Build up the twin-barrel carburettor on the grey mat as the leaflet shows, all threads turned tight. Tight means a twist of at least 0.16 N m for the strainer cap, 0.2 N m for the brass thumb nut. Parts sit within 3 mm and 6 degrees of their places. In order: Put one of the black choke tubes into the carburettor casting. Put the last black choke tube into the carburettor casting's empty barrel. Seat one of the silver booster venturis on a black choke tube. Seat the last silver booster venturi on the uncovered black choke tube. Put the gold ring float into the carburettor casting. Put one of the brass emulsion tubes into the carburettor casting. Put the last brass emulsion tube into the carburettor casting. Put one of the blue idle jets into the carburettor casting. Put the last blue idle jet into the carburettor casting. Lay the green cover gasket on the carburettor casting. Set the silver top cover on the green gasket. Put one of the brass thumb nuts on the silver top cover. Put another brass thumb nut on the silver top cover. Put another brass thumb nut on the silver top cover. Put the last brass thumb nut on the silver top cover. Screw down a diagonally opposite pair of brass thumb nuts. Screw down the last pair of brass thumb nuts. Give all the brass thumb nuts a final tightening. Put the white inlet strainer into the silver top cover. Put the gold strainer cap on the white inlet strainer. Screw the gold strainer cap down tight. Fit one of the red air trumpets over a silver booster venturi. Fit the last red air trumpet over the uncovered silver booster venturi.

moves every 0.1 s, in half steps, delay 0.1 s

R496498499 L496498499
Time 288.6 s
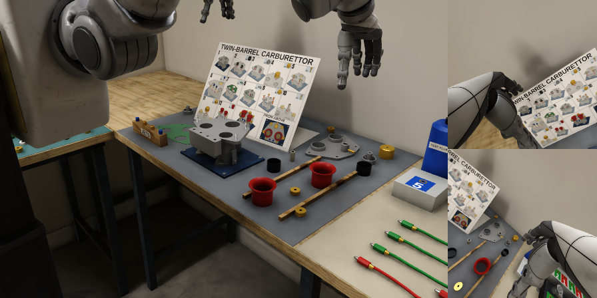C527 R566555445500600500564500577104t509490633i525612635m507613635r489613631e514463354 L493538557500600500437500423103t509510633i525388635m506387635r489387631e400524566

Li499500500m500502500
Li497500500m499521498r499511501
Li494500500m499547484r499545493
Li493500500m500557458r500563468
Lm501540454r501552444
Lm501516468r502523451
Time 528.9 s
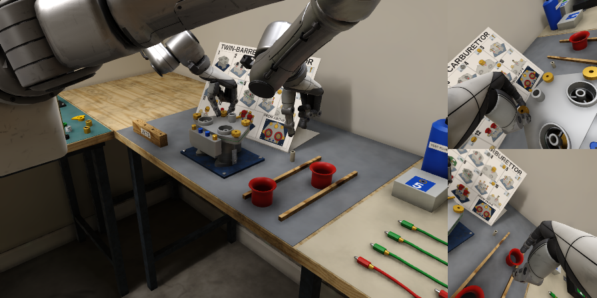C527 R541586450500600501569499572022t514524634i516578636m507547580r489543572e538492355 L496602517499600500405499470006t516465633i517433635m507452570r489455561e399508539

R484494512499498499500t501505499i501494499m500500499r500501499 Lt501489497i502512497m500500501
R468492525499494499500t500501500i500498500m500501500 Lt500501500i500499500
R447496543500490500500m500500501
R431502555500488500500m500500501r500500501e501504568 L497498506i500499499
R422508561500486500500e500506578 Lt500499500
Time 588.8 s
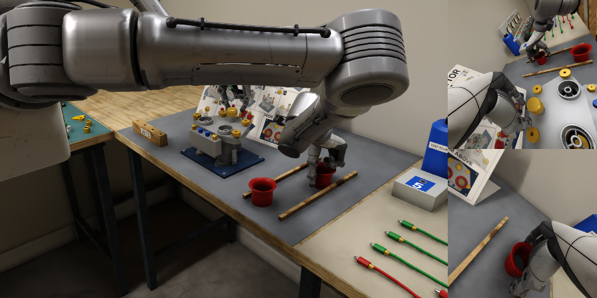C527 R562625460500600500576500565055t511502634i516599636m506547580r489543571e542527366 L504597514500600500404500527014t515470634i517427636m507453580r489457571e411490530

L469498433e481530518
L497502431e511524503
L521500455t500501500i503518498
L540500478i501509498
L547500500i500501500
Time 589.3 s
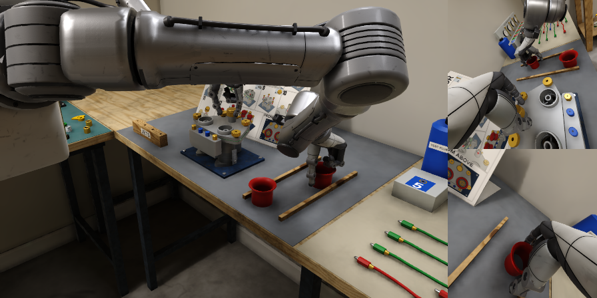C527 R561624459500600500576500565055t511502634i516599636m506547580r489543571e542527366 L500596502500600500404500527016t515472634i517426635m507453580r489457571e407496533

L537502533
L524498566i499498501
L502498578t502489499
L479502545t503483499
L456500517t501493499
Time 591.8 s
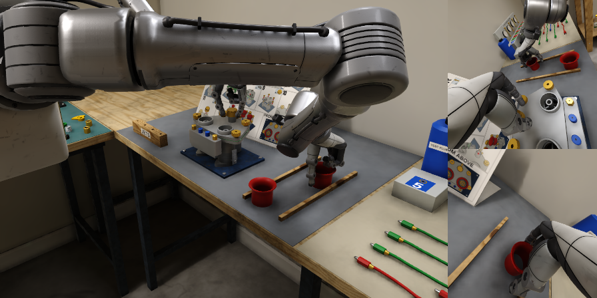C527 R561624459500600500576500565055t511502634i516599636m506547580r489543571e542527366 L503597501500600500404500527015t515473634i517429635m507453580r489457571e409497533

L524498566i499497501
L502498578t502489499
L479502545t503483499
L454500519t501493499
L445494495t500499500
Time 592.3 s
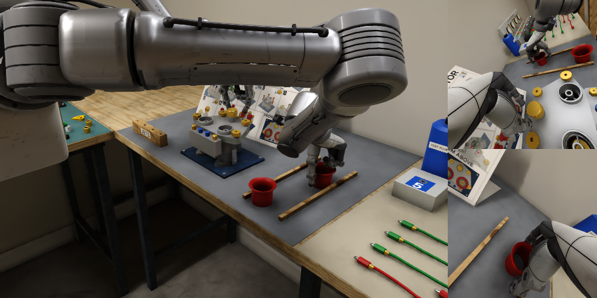C527 R561625460500600500576500565055t511502634i516599636m506547580r489543571e542527366 L506597513500600499404500527016t515472634i516426636m507453580r489457571e414491528

L451496461t500502500
L470500434
L499502429
L522500454t500501500i503519498
L540500478
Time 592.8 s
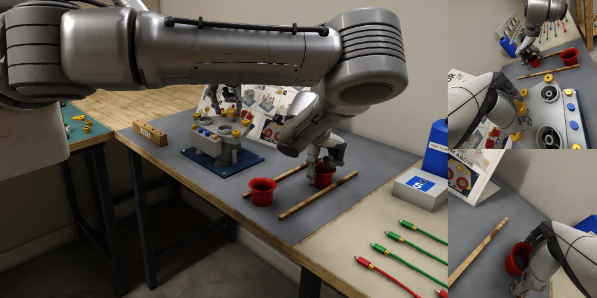C527 R561624459500600500576500565055t511502634i516599636m506547580r489543571e542527366 L499597504500600500404500527018t515472634i515420636m507453580r489457571e404499536

L545500498i500502499
L537502533i500498500
L523500564
L502498578t502489500i500498501
L482500545t503483499
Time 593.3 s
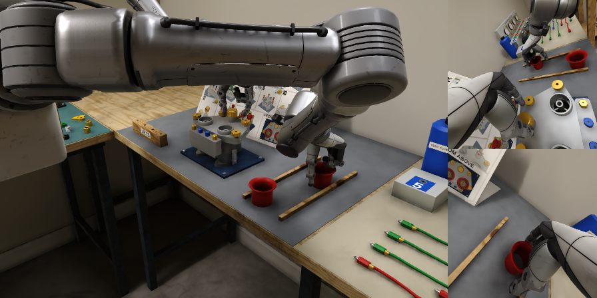C527 R560624459500600500576500565055t511502634i516599636m506547580r489543571e542527366 L507597507499600500404499527028t513485635i517428635m507453580r489457571e414494529

L477500516t501493499
Lt500499500
Lt500502500
hold
L494502500t500502500
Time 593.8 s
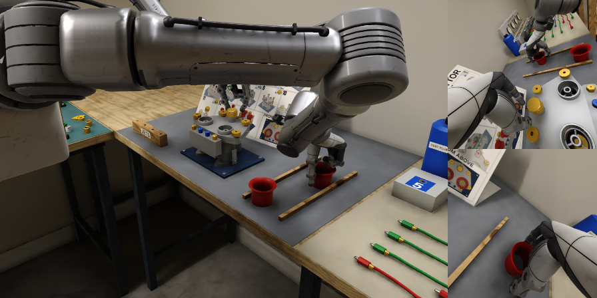C527 R561624459500600500576500565055t511502634i516599636m506547580r489543571e542527366 L505597513500600500404500528015t515471634i517426636m507453580r489457571e412491529

L477500500
L458500493
L456500462e458530529
L469500436
L496500429i502510499
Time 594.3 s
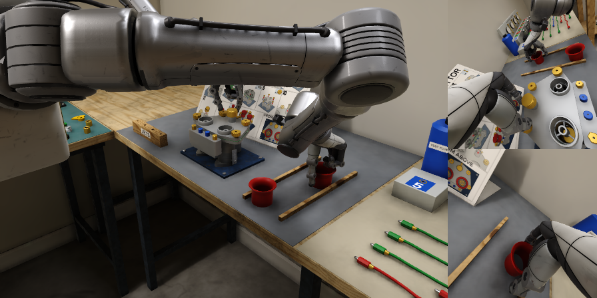C527 R561624459500600500576500565055t511502634i516599636m506547580r489543571e542527366 L499597512500600500404500527021t515472634i514417636m507453580r489457571e404495534

L519500454i503519498
L534498478
L537500501i500501500
L530502537
L521500566i499497501
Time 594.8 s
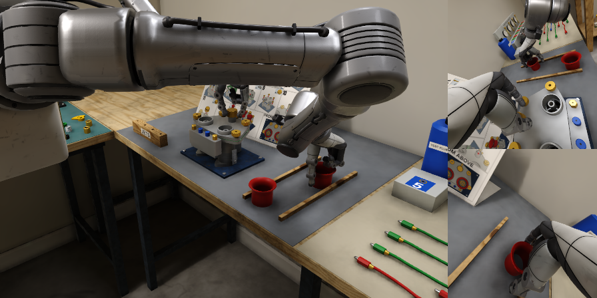C527 R561624459500600500576500565055t511502634i516599636m506547580r489543571e542527366 L504597502500600500404500528015t515473634i517429635m507453580r489457571e410498532

L506498567t502491499
L485500536t502489499i500499500
L466498513t501497500
L459496495
L461500460t500501500
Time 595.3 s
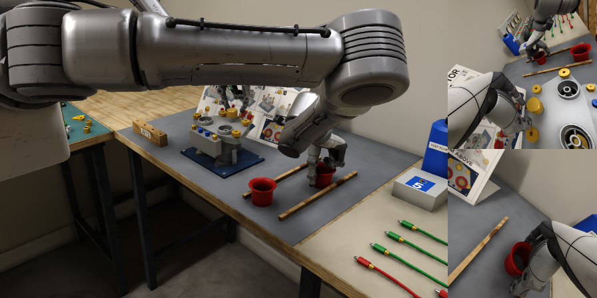C527 R561625459500600500576500565055t511502634i516599636m506547580r489543571e542527366 L505597513500600500404500527015t515471634i516426636m507453580r489457571e411492530

L472500433t500501500
L493502435i502508499
L514500459i502513498
L527500482i500505499
L532500502i499500500
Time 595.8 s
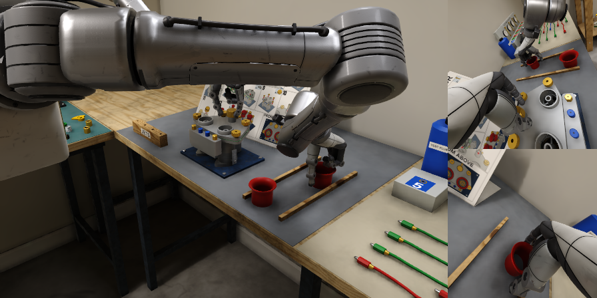C527 R561624459500600500576500565055t511502634i516599636m506547580r489543571e542527366 L500597502500600500404500527016t515472634i517427635m507453580r489457571e405500535

L530500537
L523498564
L507496565t502491499
L485498536t502489499
L466498513t500497499
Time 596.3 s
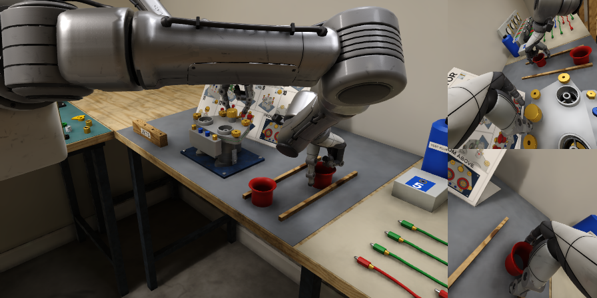C527 R561624459500600500576500565055t511502634i516599636m506547580r489543571e542527366 L507597511500600499404500527018t514475634i516427635m507453580r489457571e413493529

L458498493
L461498460t500501500e464532526
L473500434
L493502435i502508499
L512500461i502512499
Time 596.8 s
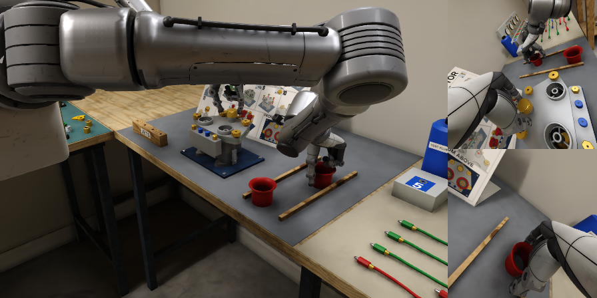C527 R561624459500600500576500565055t511502634i516599636m506547580r489543571e542527366 L500597509500600500404500527021t515472634i514416636m507453580r489457571e404499536

L527500482
L534500501i500501500
L530502535i500499500
L521500563
L505496572
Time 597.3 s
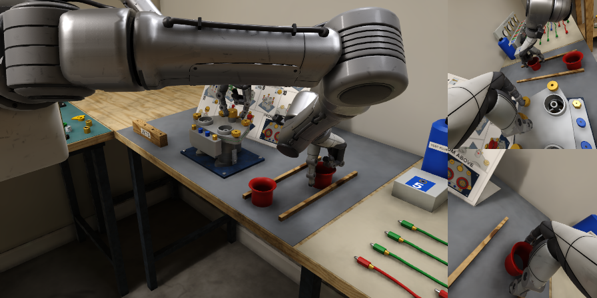C527 R561624459500600500576500565055t511502634i516599636m506547580r489543571e542527366 L505597503499600499404499528023t514479635i517427635m507453580r489457571e411498532

L486498544t502488499
L469500516t501496500
L459496492t500499500
L460496458t500501500
L472500433
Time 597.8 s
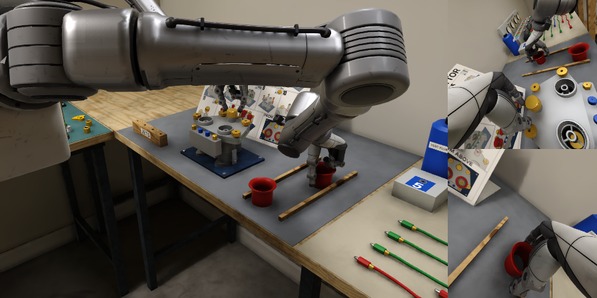C527 R561625460500600500576500565055t511502634i516599636m506547580r489543571e542527366 L503597514500600500404500527015t515471634i517427635m507453580r489457571e407495533

L494502433t500501500
L512500458i502513499
L527498482i500505499
L534500501i500501500
L529500536i500499500e546466470
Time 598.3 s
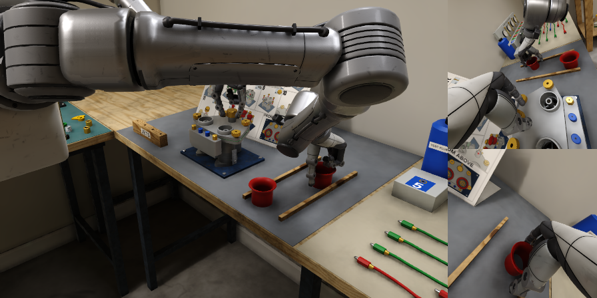C527 R561624459500600500576500565055t511502634i516599636m506547580r489543571e542527366 L501597502500600500404500527015t515472634i517427635m507453580r489457571e406501535

L521500563e546448461
L507496571t501493499e526456472
L489500541501498499500t502488499
L483502514501474501500t501496500e452556540
L486498503500448500500t500499500e444588548
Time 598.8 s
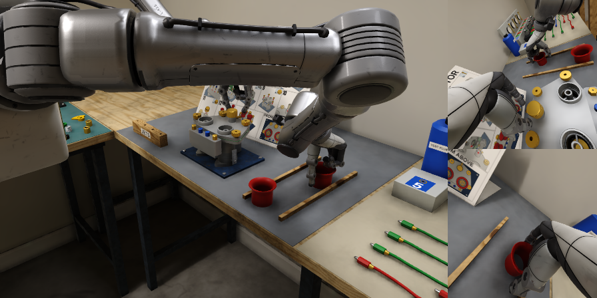C527 R561625459500600500576500565055t511502634i516599636m506547580r489543571e542527366 L506597513500600500404500526016t515472634i517427635m507453580r489457571e411494530

L486494494500454497500t500501500e463568530
L488496481t500501500e483538514
L492498472t500501500e500516503
L496500470
L499500479500500500500
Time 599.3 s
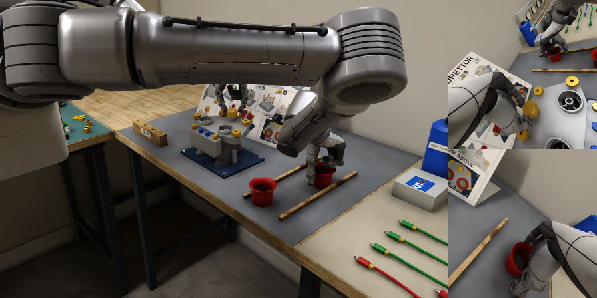C527 R561624459500600500576500565055t511502634i516599636m506547580r489543571e542527366 L503597510500600500400500499015t515472634i517427635m507453580r489457571e402508538

hold
L497498497
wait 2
Lt500499500i499503500
Li500504500
Li500505500
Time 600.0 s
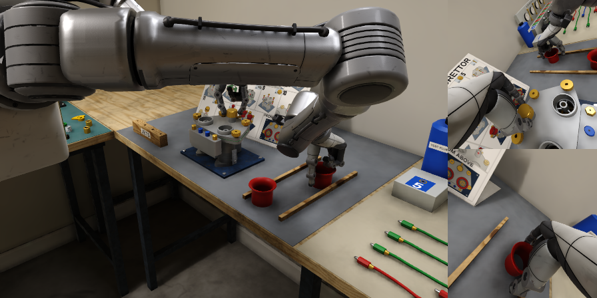C527 R561624459500600500576500565055t511502634i516599636m506547580r489543571e542527366 L503597507500600500400500499017t515474634i516428635m507453580r489457571e403509538

Lt500496499i500502499
Lt502478494i503519494m500500498r500500498
Lt504462485i506534484m500500496r500500497
Lt506454478i509542477r500500497
L499498499500502500500t506455479m500500497r500500497
L497498497500516500500t506456479m500500497r500500497
L497498497500536500500t506456479m500500497r500500497
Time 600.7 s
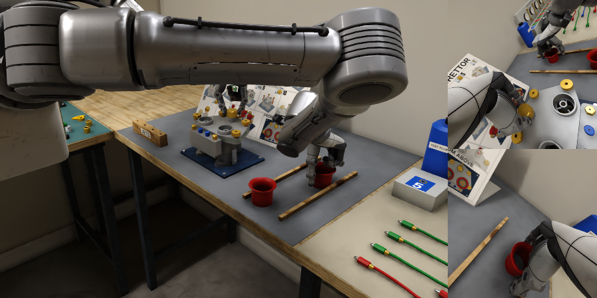C527 R561624459500600500576500565055t511502634i516599636m506547580r489543571e542527366 L503597507500600500400500501012t515470634i516431635m507453575r489457567e403509538

L499500496500548500500t505456479m500500497r500499497
L499500493500552500500t505457480i509544477m500500497r500499497e572396439
L500500489500550500500t505458480m500500497r500499497
L502496493501544499500t505458480m500500497r500499497e613398389
L499494490500538500500t505458480m500499497e577454427
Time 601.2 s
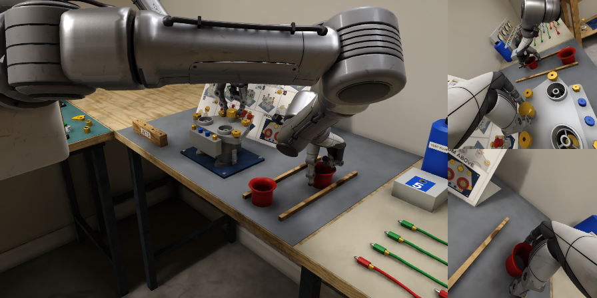C527 R561624460500600500576500565055t511502634i516599636m506547580r489543571e542527366 L503597509501600500409501541011t515469633i516430635m507453570r489455562e415489527

L495496486500524503500t505459480i509542477r500499498e542490466
Lt505459480m500499499r500499499
Lt505459480
L490496484t504460480r500499500
Rt500503500 Lt502472490i505529488
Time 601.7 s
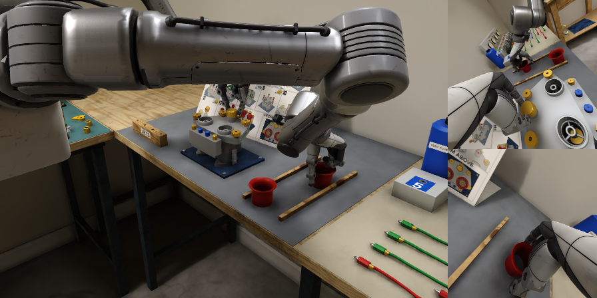C527 R561625460500600500576500565055t511502634i516599636m506547580r489543571e542527366 L504597509500600501415500553009t516467633i516432635m507452568r489454560e423483519

Rt501506500i500497499 L492496483499504501500t500493498i501507498r500501500
R499496496t501506500 Lt500500499i500499500r500501500e510508496
Rt501506501i500496500 L492498486t500500499
R499496499500502500500t501505500i500495500
Rt501504500i500494500 Lt500497500i500500499
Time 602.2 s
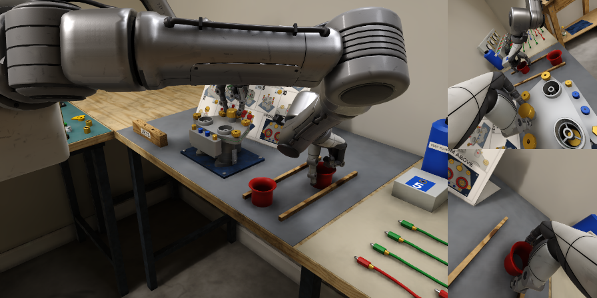C527 R561624459500600500576500565047t512509634i516596635m506547580r489543571e542527365 L503597508500600501416500554016t515473633i516429635m507452568r489454560e422483519

R499500501i500495500 Lt500499500i500498500
Rt500503500i500494500 Lt499504500i500492500m500501505r500501504
Rt500503500i500495500 L497490500500498500500t499507500i500490501m500502508r500502506
Rt500503500i500495500 L497466500500494500500t499507500i500493500m500502508r500502507
Ri500495500 L491440503500486500500t499503500i500498500m499500506r500501506
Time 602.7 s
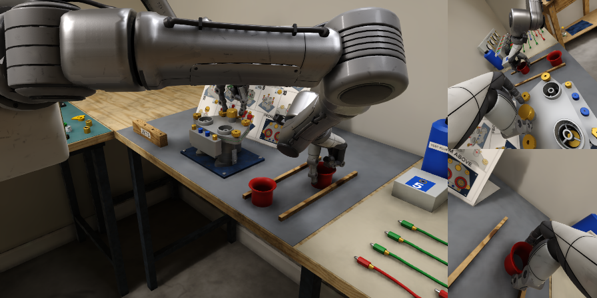C527 R561624459500600500576500565036t513514634i516586635m506547580r489543571e542527366 L503596507500600500415500553025t514478634i516420635m507454574r489456565e423483519

Ri500495500 L479426512500476500500m499499504r500500505
Rt500502500i500495500 L466422525500468500500m500499503
Rt500502500i500499500 L454428539500466500500
Ri500497500 L445440547500466500500m500500501
Rt500509499i501490498m500500498r500501498 L439454552500464500500
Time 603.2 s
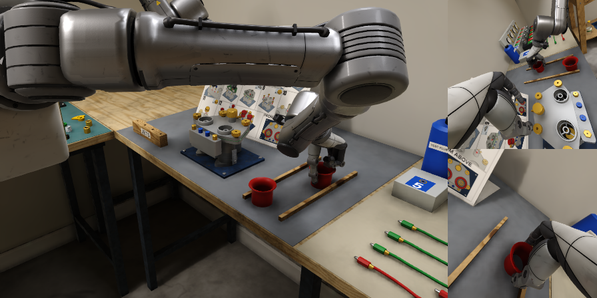C527 R561624459500600500576500565032t513516634i516582635m506547580r489543571e542527366 L496577514500600500405500530027t514480634i516419635m507453580r489456571e409469519

Rt501515498i502483497m500500496r500500497 L434464555500464500500
Rt501516498r500500497 L432472556500466500500
Rt501517498i502482497m500500497r500500497 L431478558500466500500e413514531
R497494500t501517498m501500497r500500497 L429486559499464501500e404536539
R493486501500498500500t501516498m501500497r500500497 L428496558500464503500e403554540
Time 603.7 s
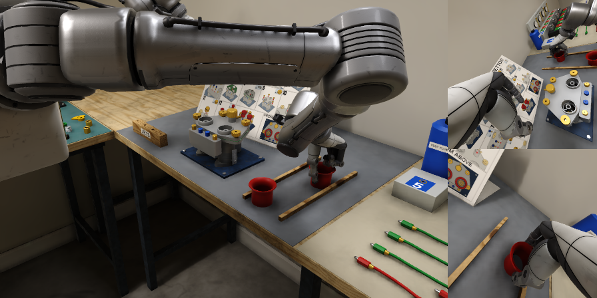C527 R561624459500600500576500565029t513518634i517580635m506547575r489544568e542527366 L480569528501600500400501500027t514480634i516419635m507453580r489456571e382467527

R486470505t501516497m500500497r500501497 L429504559501466501500e406564535
R471452511t501516497m500500497r500501497 L429510559500466500500e413568528
R449436522t501516497m500500497r500501497 L431520558500464500500e427558520
R430426531t501516498m500500497r500501497 L435534554501464501500
R420428535t501516498m500501498 L447552546501466501500
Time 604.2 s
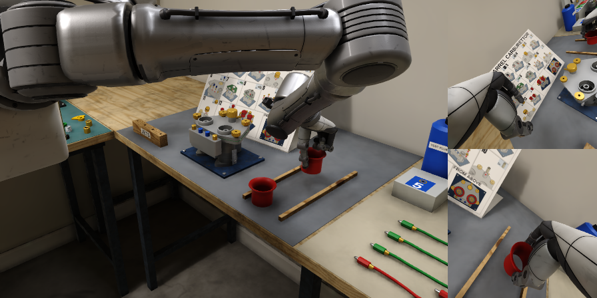C527 R555615462500600500576500565029t513518633i517580635m507547570r489545563e542521367 L461571545500600499406500467027t514480634i516419635m507453580r489456571e355483536

R419434536t501516498m500501498r500501499e493460542 L460564533500468500500
R416438536t501516498m500501499e490460551 L477564516500474500500
R410440539t501517498e486464561 L491550505501482499500
R409446540t501517498e486472561 L497524500
R406452540t501517498e482474567 L499504496
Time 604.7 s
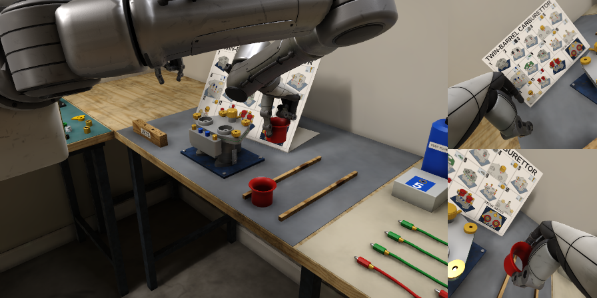C527 R530596474500600500576500565030t513518634i517580635m507548568r489546561e540510378 L452587553500600500418500443027t514480634i516419635m507453580r489456571e351494539

R404460539t501516498e476478576
R401470542t501516498e473484579
R404484542t501516498e468498583
R414498538t501517498e469508577
R441514526t501517498e478518555
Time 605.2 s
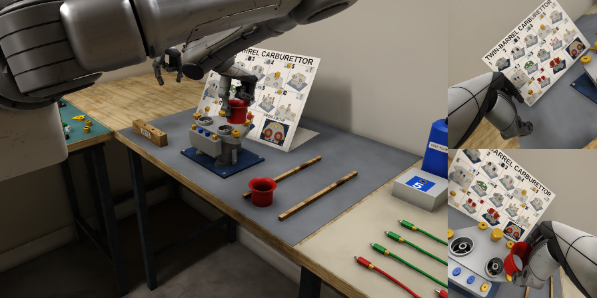C527 R504588486500600500576500565030t513518634i517580635m507548568r489546561e533506398 L452587553500600500418500443027t514480634i516419635m507453580r489456571e351495539

R469526511t501517498e486526535
R489522500t501516497e494522517
R497510497t501516497
Rt501516497
Rt501516498 L499498499500498500500
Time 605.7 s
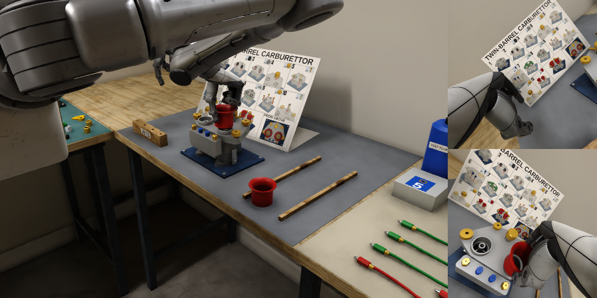C527 R498593489500600500576500565030t513518633i517580635m507548568r489546561e530510406 L452587553500600500418500443027t514480634i516419635m507453580r489456571e351495539

R500498497t501516498
Rt501516498 L500498497
Rt501517498
Rt501517498
R502498496t501517498 L502496496
R503498494t501516498
Rt501516498 L502496496
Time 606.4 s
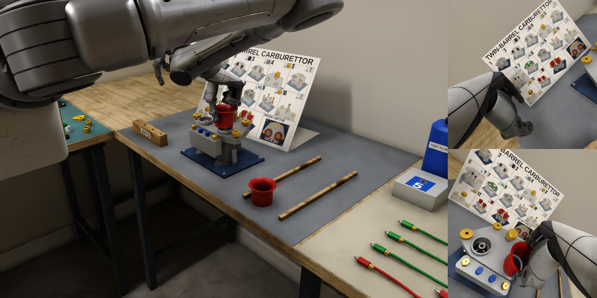C527 R498593489500600500576500565030t513518634i517580635m507548568r489546561e530510406 L452587553500600500418500442027t514480634i516419635m507453580r489456571e352495539

Rt502517498
Rt502517498
Rt502517498
R502498496501500499500
R503500494503500497500
R503504494503500497500
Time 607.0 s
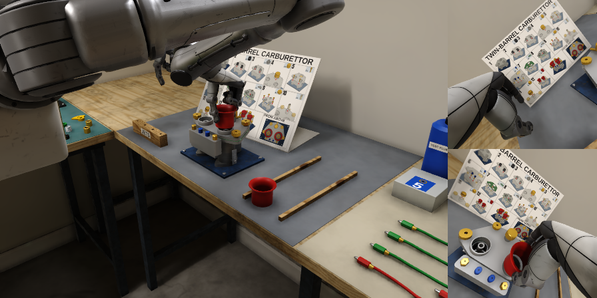C527 R498593488500600500576500566030t513518634i517580635m507548568r489546561e530510405 L452587553500600500418500442027t514480634i516419635m507453580r489456571e352495539

R502506496
R500506497
R499506499
R499508499
R500512497
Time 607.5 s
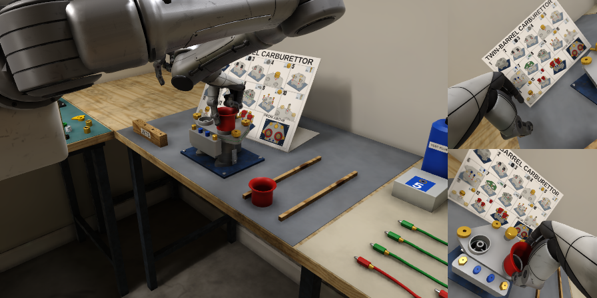C527 R499595488501600501576498565030t513518634i517580635m507548568r489546561e531512405 L452587553500600500418500442027t514480634i516419635m507453580r489456571e352495539

R499512496
R499508496
hold
hold
hold
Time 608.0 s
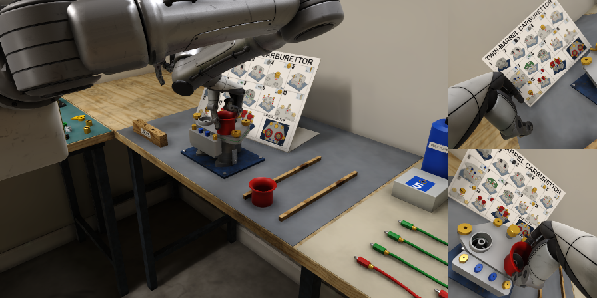C527 R499598488501600501576498565030t513518634i517580635m507548568r489546561e531514406 L452587553500600500418500442027t514480634i516419635m507453580r489456571e352495539

hold
Rt502513498i501486497
R500498497500502500500t500505499i500495499
Rt500499500i500501500
hold
hold
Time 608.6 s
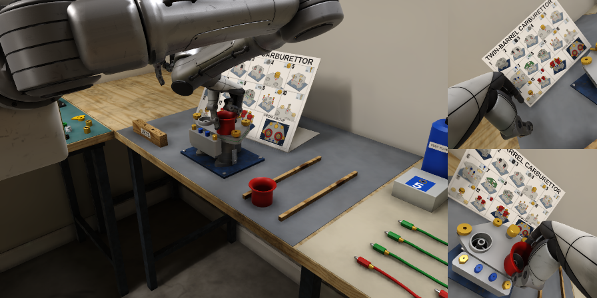C527 R499598488501600501576498565032t513516633i517581635m507548568r489546561e530514406 L452587553500600500418500442027t514480634i516419635m507453580r489456571e352495539

Rt500499500i500501500
Rt499498500i500502500
R500492497t499494500i500508500m500499503r500499503
R500470497t499491500i500511500m500499507r500499506e499478499
R500450494501498499500t498490500i499512500m500498508r500498507e500462492
R503446486501494499500t498490500i499510500m500500507r500499506e505460479
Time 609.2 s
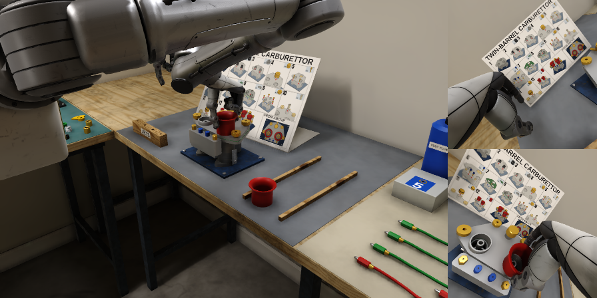C527 R499595488501600501576498565042t512510634i517589636m507547571r489545564e530512406 L453587553500600500418500442027t514480634i516419635m507453580r489456571e352495539

R510454473500490500500t499495500i500506500m500500505r500499504
R522472448499484501500r500500503
R534494423499480501500t500501500m500500502
R542516410499478501500r500500501e536506393
R540530412499476501500e529514395
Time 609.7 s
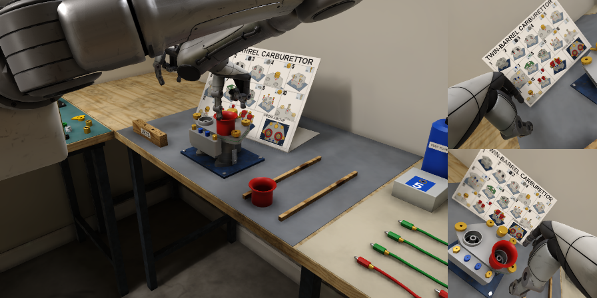C527 R503586478501600501568498573055t511502634i516599636m507547579r489544571e536505391 L452587553500600500418500442027t514480634i516419635m507453580r489456571e352495539

R537540415499476501500e524524394
R534548417499476501500e516530399
R533554422499476501500e511530404
R533558424499478501500e505534410
R533562427500478500500e500530417
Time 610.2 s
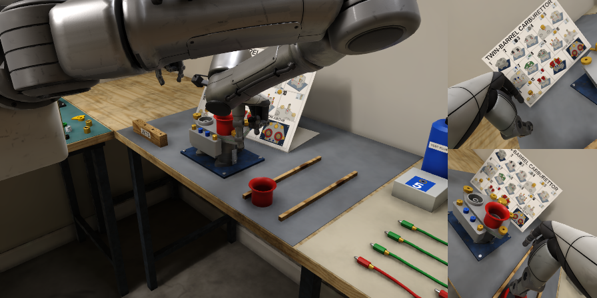C527 R513598455501600501549499587055t511502634i517599636m507547580r489544571e541511362 L452586552500600500418500442027t514480634i516419635m507453580r489456571e352495539

R528562434500478500500e497530428
R521554452499482501500e497528453
R512542469499488501500e499520473
R505522485
hold
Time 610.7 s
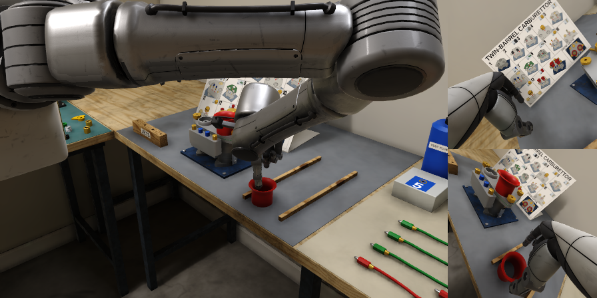C527 R520612441500600500534500594055t511502634i517599636m507547580r489544571e541518346 L453586552500600500418500442027t514480634i516419635m507453580r489456571e352495539

hold
hold
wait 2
R499498501
R497498503
hold
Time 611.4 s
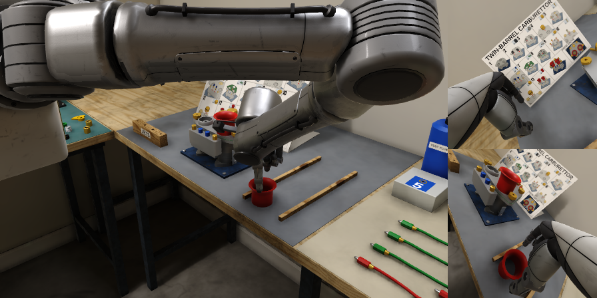C527 R520614440500600500533500594055t511502634i517599636m507547580r489544571e541519345 L453586552500600500418500442027t514480634i516419635m507453580r489456571e352495539

hold
hold
R500520497
R502542496
R502548496
R500542497503500500500
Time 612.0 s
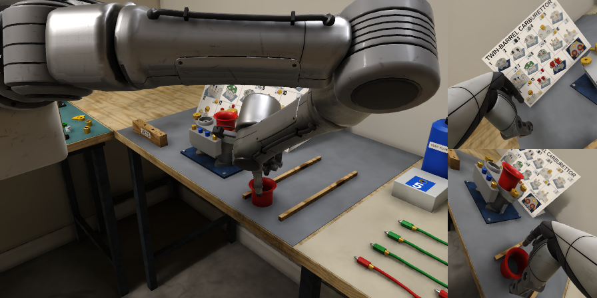C527 R520618440500600500533500594055t511502634i517599636m507547580r489544571e541523346 L452586552500600500418500442027t514480634i516419635m507453580r489456571e352495539

R499524499
hold
R499498499500500500500
hold
Rt501502500i500499500
Rt501505500i500496500
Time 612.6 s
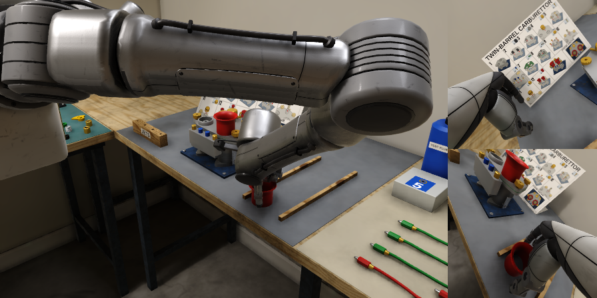C527 R520624440500600500533500594055t511502634i517599636m507547580r489544571e541528346 L453586552500600500418500442027t514480634i516419635m507453580r489456571e352495539

Rt501505500i500496500
Rt501505500i500496500
Rt501505500i500496500
Rt501505500i500496500
Rt501505500i500495500
Rt501504500i500495500
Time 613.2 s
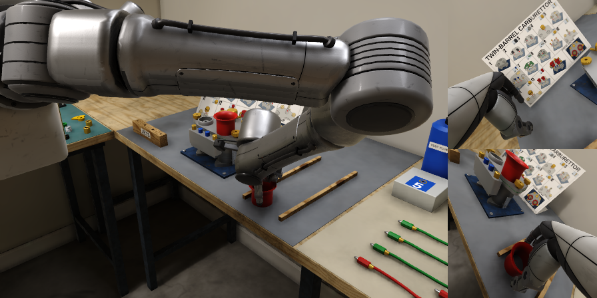C527 R520624440500600500533500594043t512511634i517592636m507547580r489544571e541528346 L453586552500600500418500442027t514480634i516419635m507453580r489456571e352495539

Rt501504500i500495500
Ri499495500
Ri499495500
Ri500495500
Rt500502501i500494500
